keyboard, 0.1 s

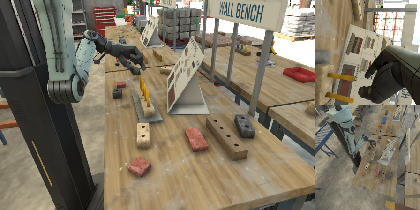R -101 332 956, 63 59 -50, 65 -6 75, 14, tips 20 32 149, 20 78 150, 8 52 86, -13 48 77. Base. Camera 1359, -2 49 87, 100 4 0

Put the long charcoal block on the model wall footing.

> r4 thumb 0 1 0 middle 0 1 1 ring 0 0 1
